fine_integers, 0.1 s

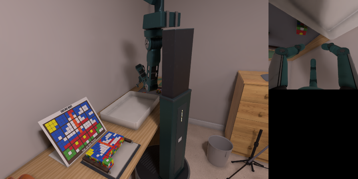R 427 -178 933, 56 -18 -81, 75 53 40, 56, tips 0 -36 152, 32 18 153, -31 18 152. Base. Camera -584 768 1443, 71 -60 -38, -66 -75 -7
42660,-17776,93278,12780,21742,1815,5606,0,-3630,15192,3164,1827,15265,-3131,1808,15203,0,0,0

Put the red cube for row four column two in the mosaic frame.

40345,-23829,92849,12752,23342,572,5671,0,-3633,15189,3201,1848,15256,-3125,1768,15196,-1,-3,1
